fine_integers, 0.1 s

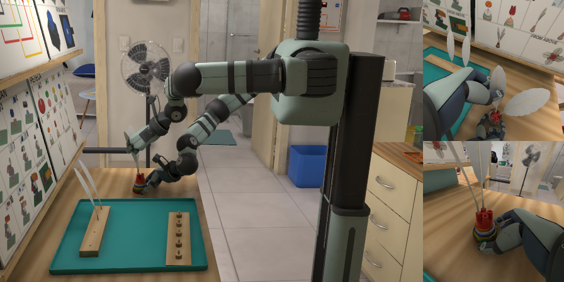R 529 -111 811, 70 12 -71, 17 -99 -1, 29, tips 13 10 105, 14 66 106, 5 38 52, -8 36 47. L 564 -81 962, 43 -64 -64, -61 -73 31, 0, tips 15 -33 104, 20 -42 105, 5 -42 105, -8 -36 47. Base. Camera 325 1257 1364, -1 -96 -27, -100 0 4
52919,-11111,81140,-28310,-2347,-11706,2879,1342,1044,10475,1377,6555,10559,539,3812,5232,-841,3583,4719,56391,-8126,96157,23446,-6716,8747,0,1544,-3337,10410,1978,-4170,10530,510,-4227,10454,-833,-3600,4728,0,0,0

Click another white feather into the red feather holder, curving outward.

52965,-10988,80971,-28289,-2381,-11668,1413,1360,2160,10368,1416,5459,10412,542,3814,5224,-840,3591,4722,56311,-8099,95815,23490,-6745,8656,0,1324,-5139,9709,1727,-3307,10156,444,-3529,10091,-831,-3597,4736,0,4,2
